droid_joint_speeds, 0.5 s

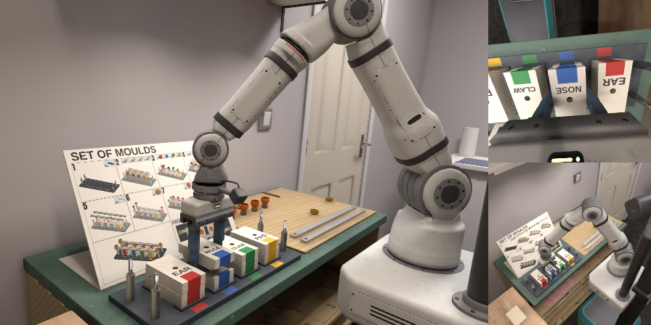R joints -46 29 114 0 38 -136, 394 345 954, 0 0 -100, -2 100 0, 58. Torso joints 545. Base. Camera -123 848 1286, 64 -75 -18, -75 -66 6

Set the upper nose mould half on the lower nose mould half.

[0.00, 0.05, 0.01, 0.00, -0.06, 0.00, 0.53, 0.000, 0.000, 0.000, 0.000]
